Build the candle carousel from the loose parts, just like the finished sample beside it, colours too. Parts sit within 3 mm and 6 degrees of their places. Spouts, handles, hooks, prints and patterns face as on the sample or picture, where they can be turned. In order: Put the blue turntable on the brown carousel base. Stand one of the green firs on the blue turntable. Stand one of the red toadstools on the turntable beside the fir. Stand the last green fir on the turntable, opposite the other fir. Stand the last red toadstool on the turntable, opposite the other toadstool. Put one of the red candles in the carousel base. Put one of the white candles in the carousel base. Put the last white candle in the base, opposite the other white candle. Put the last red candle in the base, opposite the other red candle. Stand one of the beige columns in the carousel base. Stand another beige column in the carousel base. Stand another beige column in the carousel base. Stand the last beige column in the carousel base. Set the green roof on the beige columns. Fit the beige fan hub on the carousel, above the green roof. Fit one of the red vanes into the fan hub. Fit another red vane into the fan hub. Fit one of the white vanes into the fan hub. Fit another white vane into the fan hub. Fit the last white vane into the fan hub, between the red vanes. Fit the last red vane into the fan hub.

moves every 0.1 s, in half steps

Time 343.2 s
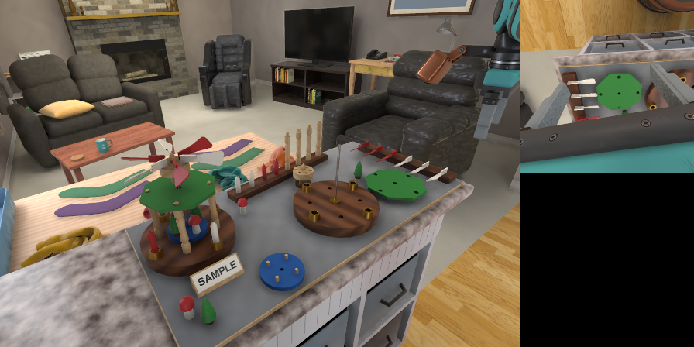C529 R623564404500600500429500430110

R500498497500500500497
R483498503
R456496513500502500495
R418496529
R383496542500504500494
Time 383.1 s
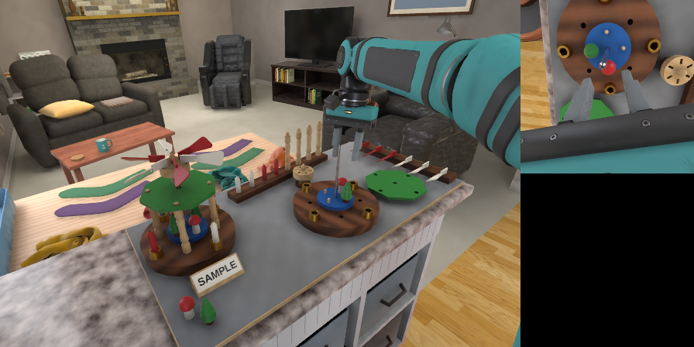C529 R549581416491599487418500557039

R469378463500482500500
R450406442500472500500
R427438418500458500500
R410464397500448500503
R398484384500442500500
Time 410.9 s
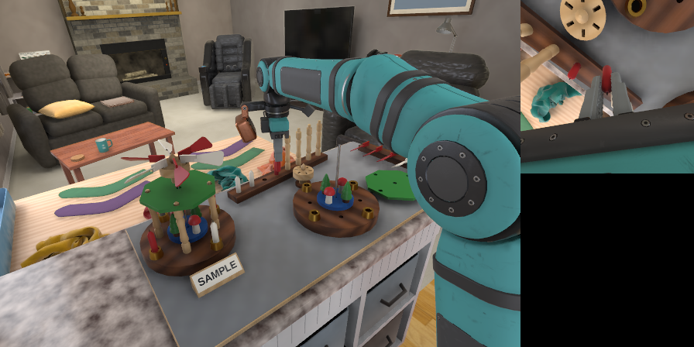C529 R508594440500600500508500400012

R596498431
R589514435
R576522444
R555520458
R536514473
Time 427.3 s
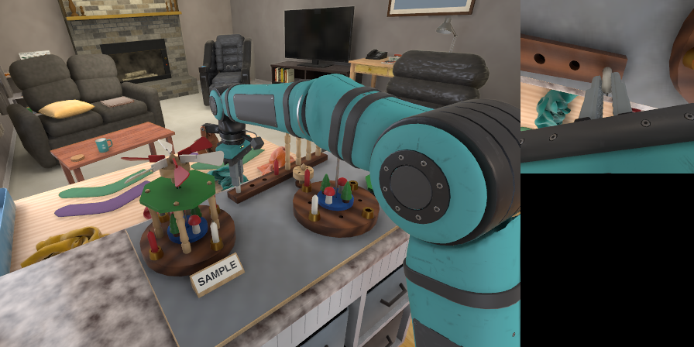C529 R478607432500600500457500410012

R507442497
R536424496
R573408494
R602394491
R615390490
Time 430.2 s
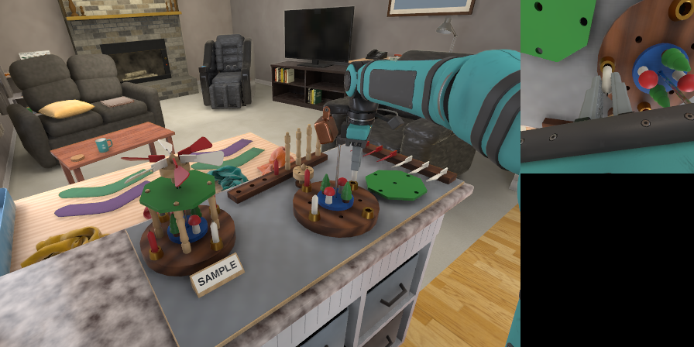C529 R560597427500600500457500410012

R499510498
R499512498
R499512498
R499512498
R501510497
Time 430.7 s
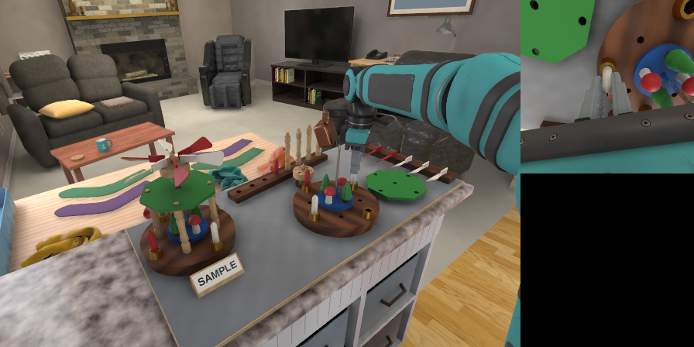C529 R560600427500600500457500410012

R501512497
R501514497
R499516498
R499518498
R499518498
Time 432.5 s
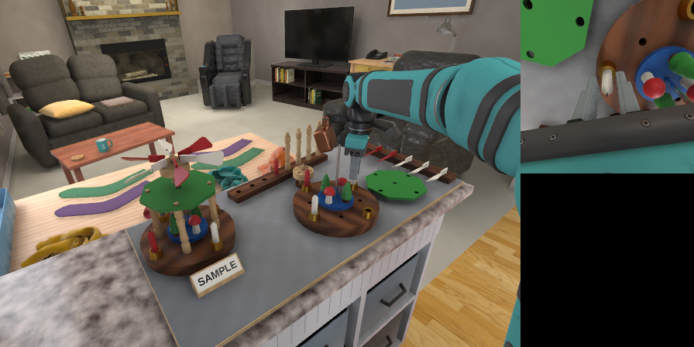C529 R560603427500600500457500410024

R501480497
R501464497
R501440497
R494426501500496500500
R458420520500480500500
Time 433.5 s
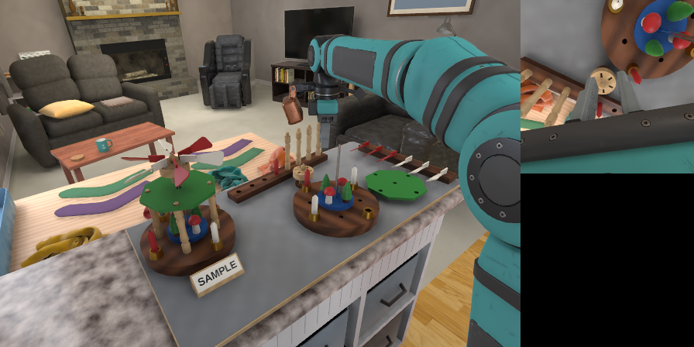C529 R537583440500600500493500400027

R346488578500428500500
R345500577500428500500
R364518569500436502503
R388538555500448502500
R428558536499466502500
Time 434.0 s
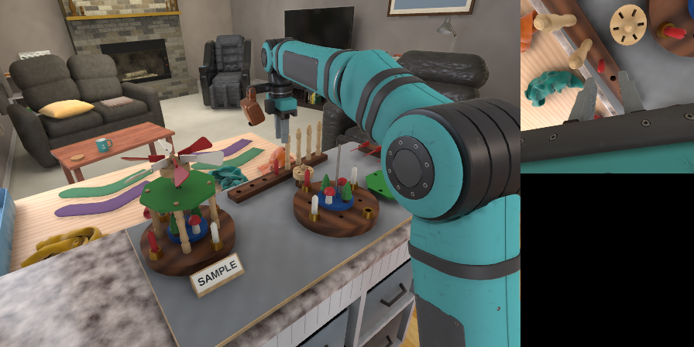C529 R512584453501600500534499406030

R462568518
R485562505502492501500
R496548498
hold
R499512497
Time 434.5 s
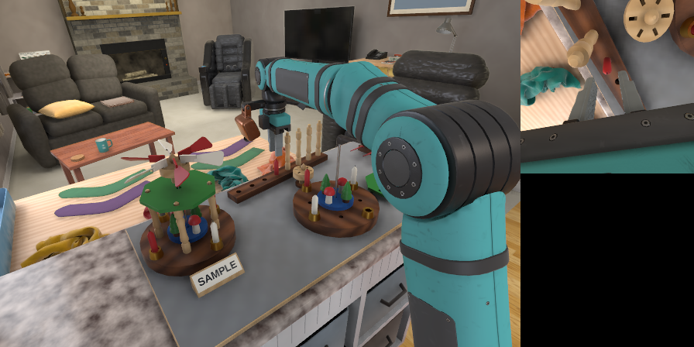C529 R507596456500600500542500409030

hold
hold
hold
R502508496
R502522496
R501542498
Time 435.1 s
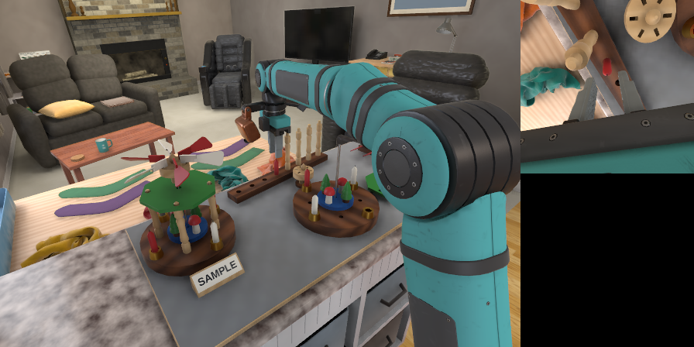C529 R507597455500600500542500409030

R501556498
R501556498
R502546496
R502526496
hold
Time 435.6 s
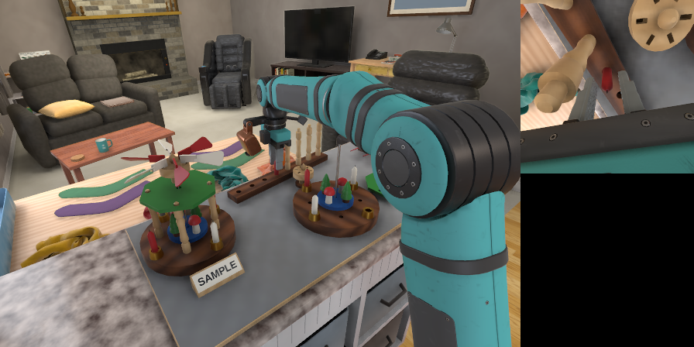C529 R507608456500600500542500409030

hold
R499498497500500500477
hold
hold
hold
hold
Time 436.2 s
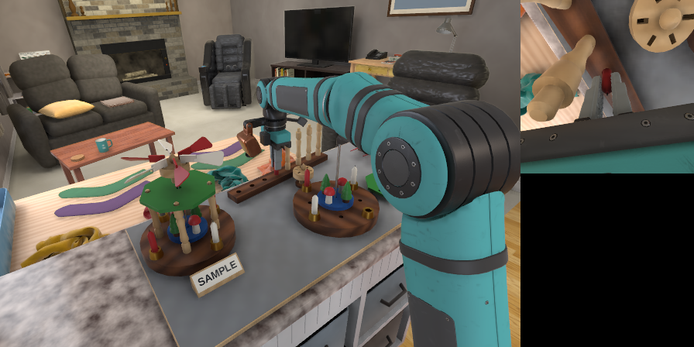C529 R507609456500600500542500409012

hold
R501486498
R501474498
R501456498
R502440495
R517416477500502500500
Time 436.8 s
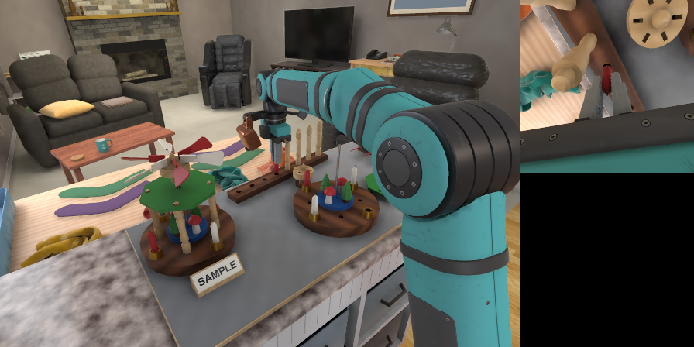C529 R507603456500600500542500409012

R533392458500504500500
R549374441
R554366434500506500500
R555368435
R555370434500506500500
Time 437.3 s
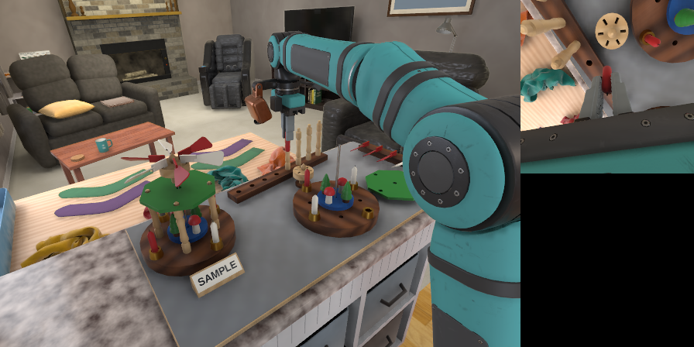C529 R517578445500600500539500408012

R557376431500506500500
R562386424500506500500
R571406416500506500500
R578428406498508499500
R587454397498508499500
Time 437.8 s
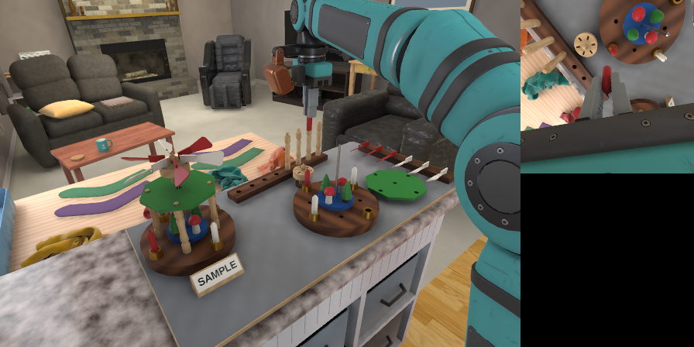C529 R530559429499600500534500406012

R593474390501510498500
R596494386501510498500
R594508389501510498500
R586530400
R574554412498506499500
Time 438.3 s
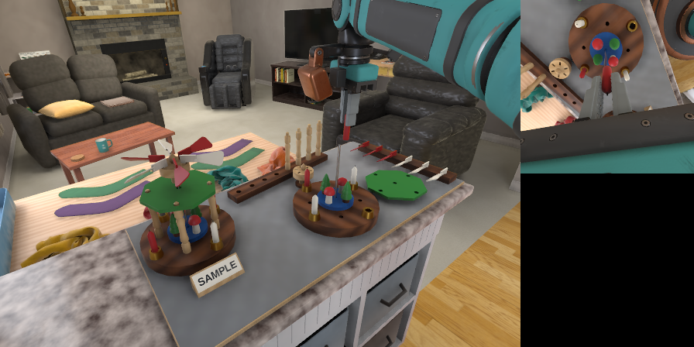C529 R548560408500600500529500404012

R559586428498506499500
R547610441
R537628452500504500500
R532636459
R528624466500502500500
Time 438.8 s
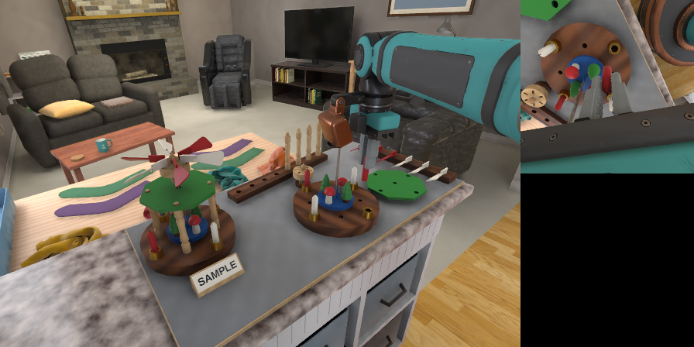C529 R557583398500600499526500403012

R522606471
R516576477
R510552484502502501500
R506526491
R503510495
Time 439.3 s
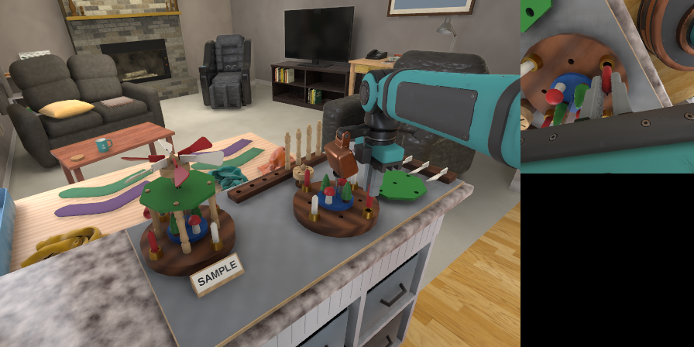C529 R560596395500600500525500403012

hold
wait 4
R500500498
R500504498
R500508498
R500510498
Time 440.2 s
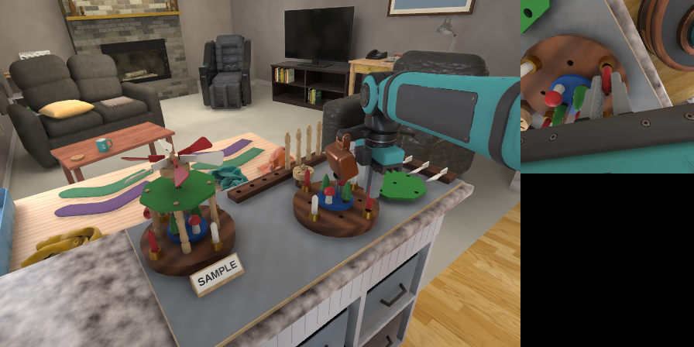C529 R560597395500600500525500403012

R500512498
R500512498
R500512498
R500510498
R499512498
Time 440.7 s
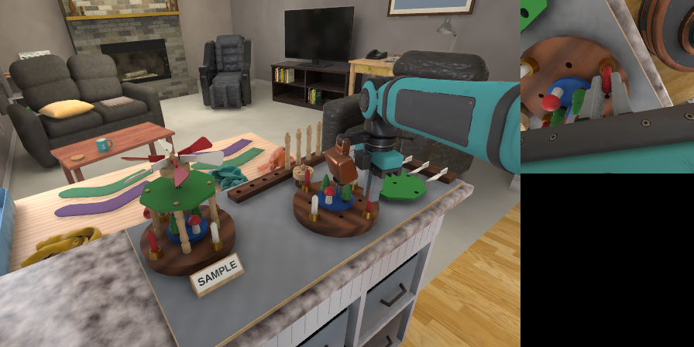C529 R560600395500600500525500403012

R499514498
R500516498
R500516498
R500518498
R500518498
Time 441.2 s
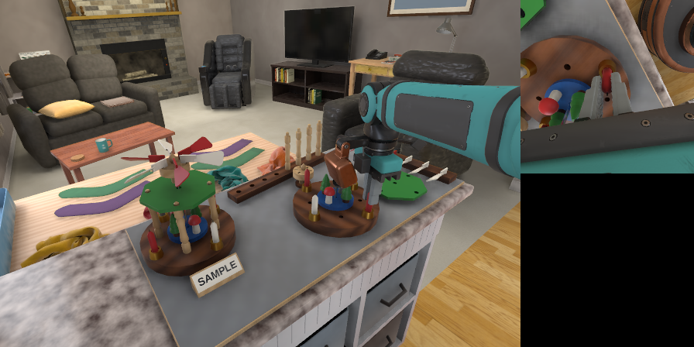C529 R560602395500600500525500403012

hold
R500510498
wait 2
R500504498
R500500498498500500512
R500498498
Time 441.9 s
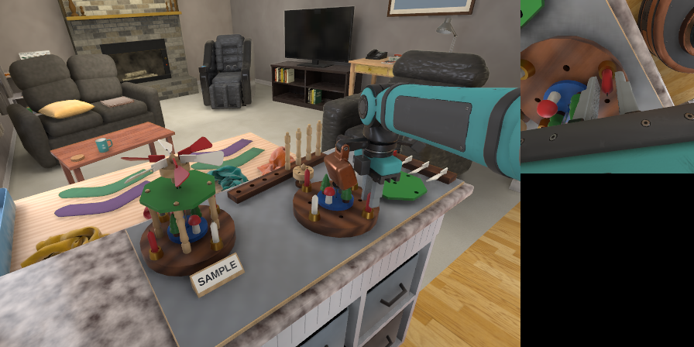C529 R560603395500600500525500403024

hold
hold
hold
hold
R500482498
R500464498
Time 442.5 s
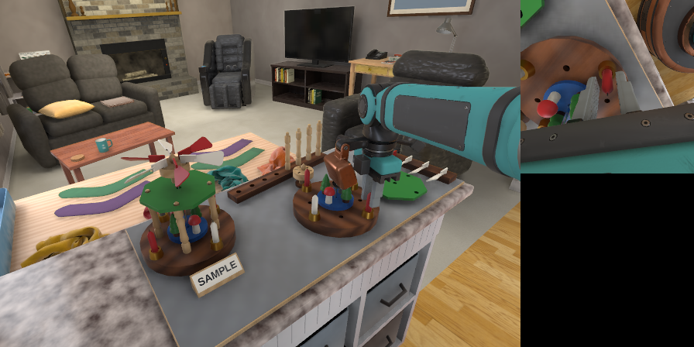C529 R560603395500600499525499403024

R499440498
R498422500
R488394513502504500500
R477372531500508500503
R467362549500512500500
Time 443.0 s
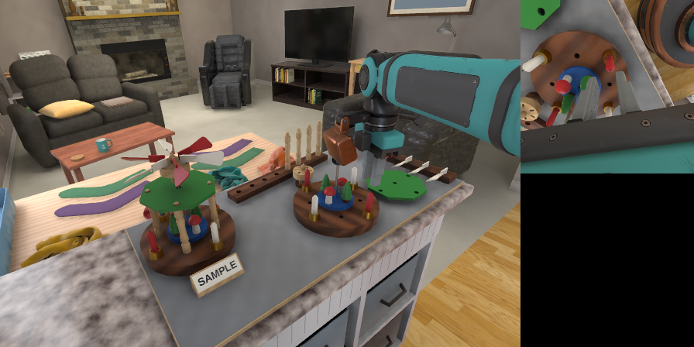C529 R559586397500600500523500403027

R460366562500514500500
R452386575500516500500
R441412590500520500504
R430442607500524500500
R421468622500526500500
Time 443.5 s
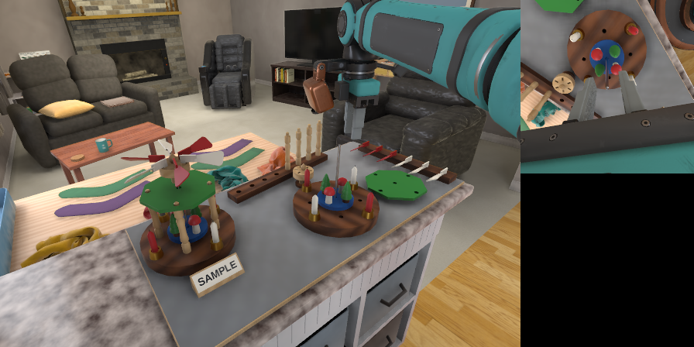C529 R549565413500600500512500401031

R416488631500528500500
R413502636502530500500
R412518634502530500500
R414532632502530500503
R416548628500528500500
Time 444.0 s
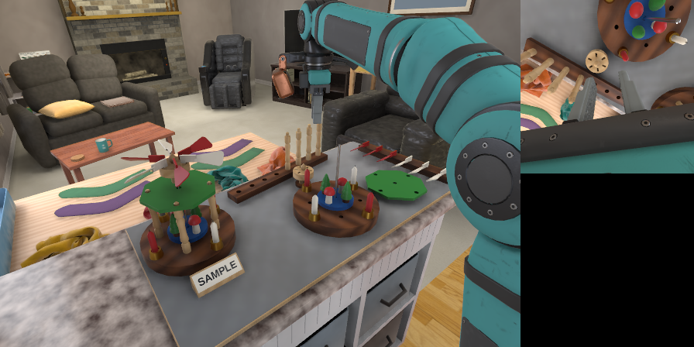C529 R534565437500600500494500400031

R420558623500528500500
R429560608500524500500
R442552591502520502500
R458538564502514502500
R471524542502510502500
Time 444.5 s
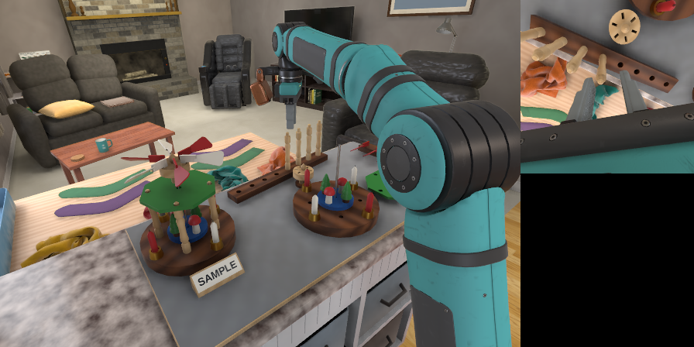C529 R519577461500600499476499403034

R484512520
hold
hold
R499498498
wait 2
R501508498
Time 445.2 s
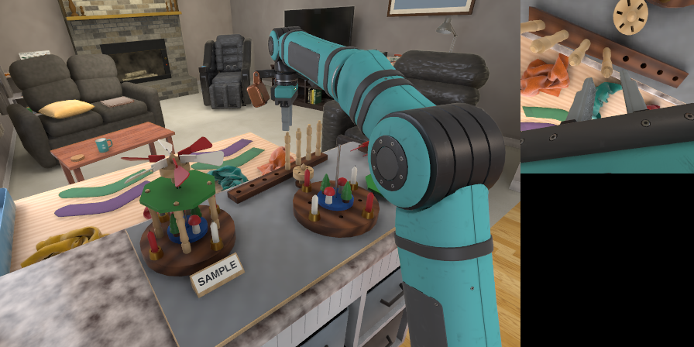C529 R517579464500600500473500404034

R501520498
R501540498
R501554498
R501554498
R499542498
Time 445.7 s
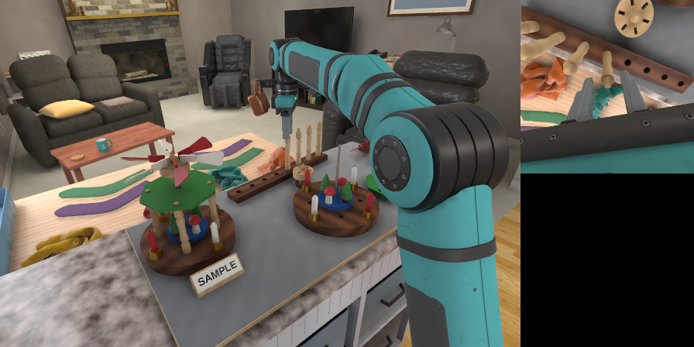C529 R517585464500600500473500404034

R499524498
hold
hold
R501498496500500500475
hold
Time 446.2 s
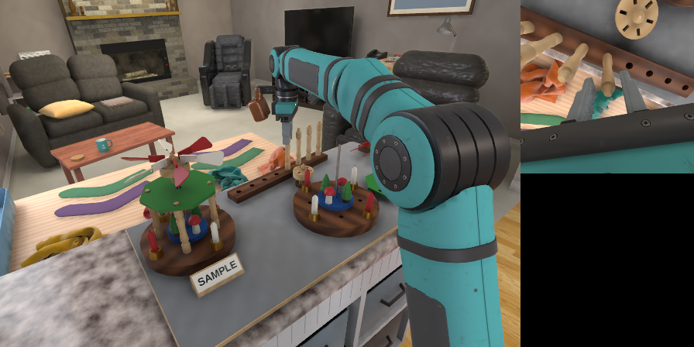C529 R517590464500600500473500404026

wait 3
R499498498500500500493
hold
hold
R499486498
R499476498
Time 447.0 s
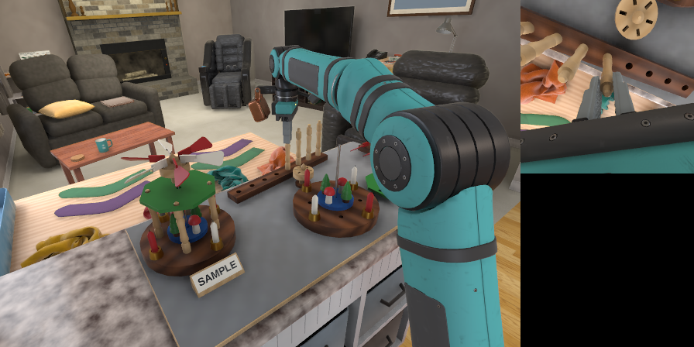C529 R517590464500600499473500404016

R499458496
R504446491
R521426469
R542410443
R560406417
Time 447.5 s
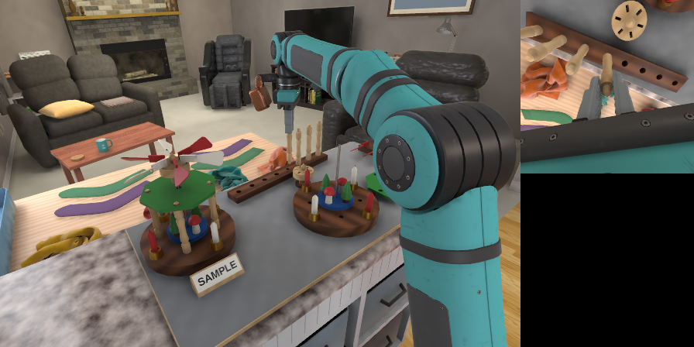C529 R519579461500600500473500404016

R568414402
R572444399
R572476399
R572520399
R570552402
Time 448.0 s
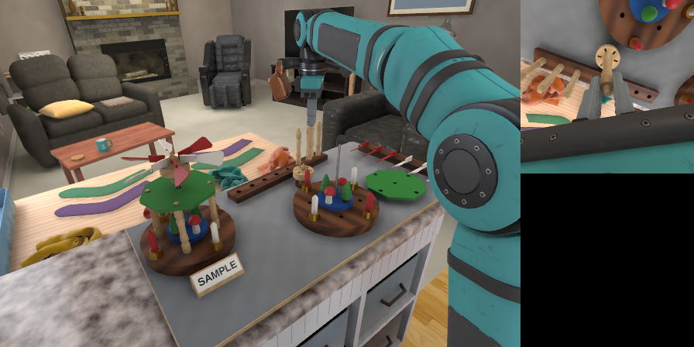C529 R533570442500600500473500404016

R563568412
R553566427
R536550449
R523534465
R513518480
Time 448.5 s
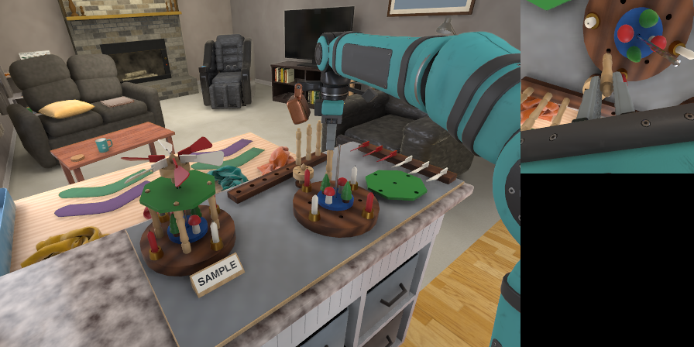C529 R543582428500600500473500404016

hold
hold
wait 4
R499498496
R499502496
R499506496502500499500
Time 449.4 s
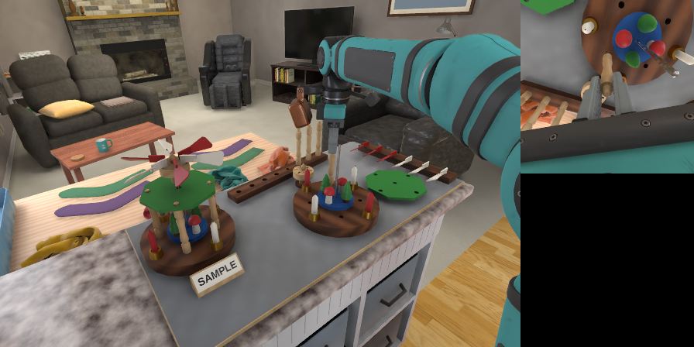C529 R544583427500600500473500404016

R499510496
R499510498
R499512498
R499512498
R499512498
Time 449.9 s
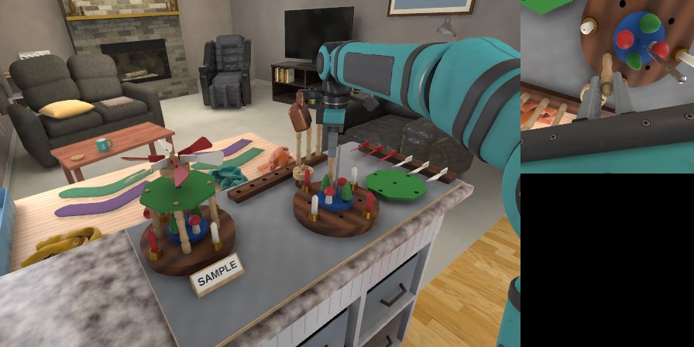C529 R544586427500600500473500404016

R499510496
R501510496
R501508496
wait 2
R499500498
hold
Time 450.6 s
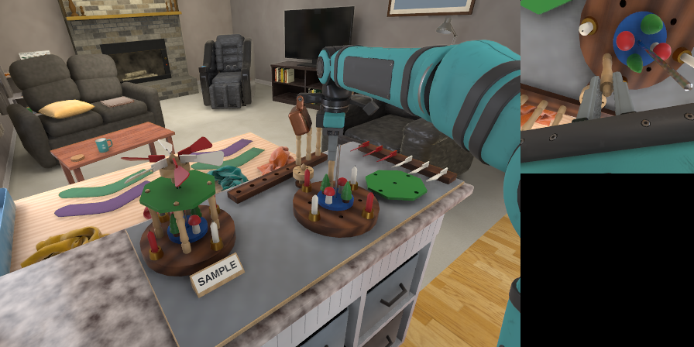C529 R544588427500600500473500404016

hold
R499500498500500500513
hold
hold
hold
